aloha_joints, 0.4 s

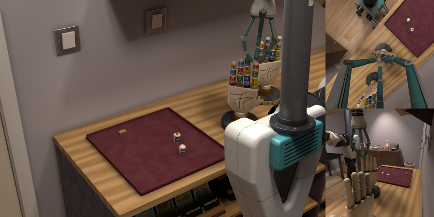R joints 141 71 -110 105 115 -107 26, 494 -426 273, -3 9 -100, 98 18 -1, 24, tips 0 -18 199, 17 9 200, -15 10 199. Torso joints 264. Base. Camera -454 647 873, 71 -51 -49, -59 -81 -1
[2.463, 1.244, -1.912, 1.841, 2.001, -1.867, 0.452, 0.14, 0.000, -0.018, 0.199, 0.017, 0.009, 0.200, -0.015, 0.010, 0.199, 0.264, 0.000, 0.000, 0.000]

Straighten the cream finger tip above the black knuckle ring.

[2.494, 1.120, -1.929, 1.769, 1.980, -1.873, 0.436, 0.15, 0.000, -0.020, 0.199, 0.017, 0.010, 0.200, -0.017, 0.010, 0.199, 0.263, 0.000, 0.000, 0.000]
